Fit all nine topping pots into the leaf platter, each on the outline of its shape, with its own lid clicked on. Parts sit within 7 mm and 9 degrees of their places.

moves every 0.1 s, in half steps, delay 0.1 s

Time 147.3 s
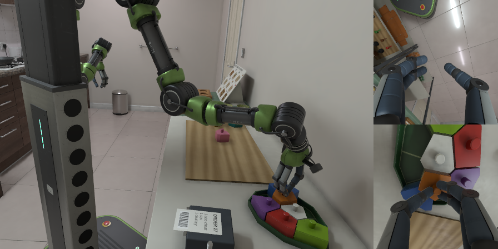C521 R580613410494600499411494455005t500488645i512510647m488510646e496557451 L373589628509599496412510547031t500525646i512476646m488476646e369570546

R496518500
hold
hold
hold
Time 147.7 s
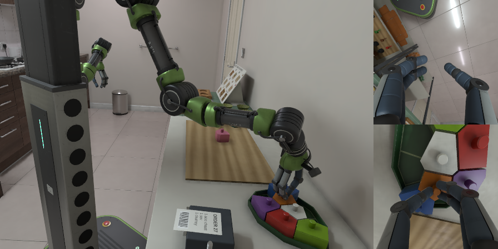C521 R581615411495600499411495455004t500488645i512509646m488509646e496557451 L373589628509599496412510547031t500525646i512476646m488476646e369570546

R496508498t500507498i500495498m500496499
Rt500502499i500498499m500499499
R494508498t500499500i500501500m500501500
R494506498t500498500i500503500m500503500
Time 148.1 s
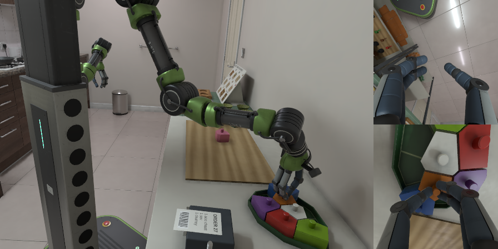C521 R581615411495600499411495455006t500486645i512509646m488510646e496557451 L373589628509599496412510547031t500525646i512476646m488476646e369570546

R494496498t500497500i500504501m500504501
R494478502t500497499i500505500m500505500
R490452518500498500500t500489500i500512501m500511501
R488434540500494500500t500488500i500511500m500510500
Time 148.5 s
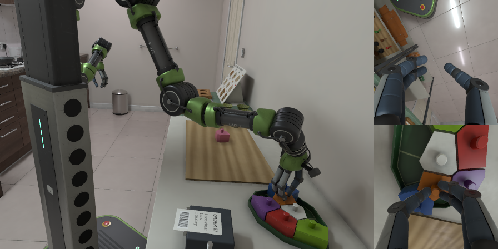C521 R580613411495600499411495455017t500481645i512515646m488515646e495557452 L373589628509599496412510547031t500525646i512476646m488476646e369570546

R478440580500490502500t500492500
R469462618500484502500t500499500m500504500
R465482646500480502500
R461492660500478502500
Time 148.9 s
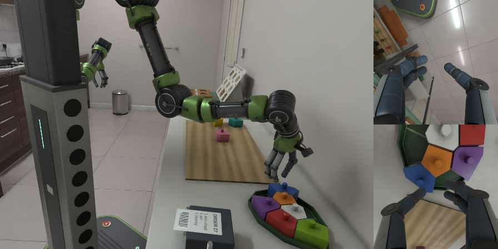C521 R576606428495600498415494448031t500475645i512523646m488523646e489562460 L373589628509599496412510547031t500525646i512476646m488476646e369570546

R459496664500478502500
R457498666500478502500
R459498666500478502500
R459500666500476502500
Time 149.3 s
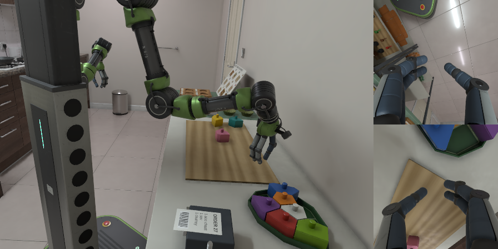C521 R570605455494600496422493438031t500475645i512523646m488523646e479567471 L373589628509599496412510547031t500525646i512476646m488476646e369570546

R459500666500476500500
R459500666500476500500
R459498666500478500500
R459498666500478502500
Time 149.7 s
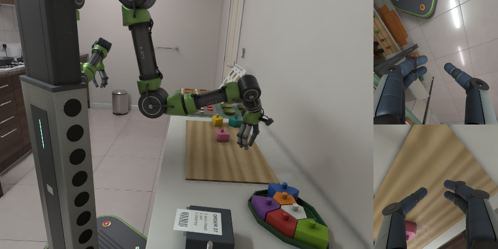C521 R564605483494600494431492428031t500475645i512523646m488523646e471568477 L373589628509599496412510547031t500525645i512476646m488476646e369570546

R457498666500478502500
R459498666500478502500
R459500666500478500500
R459500664500478500500
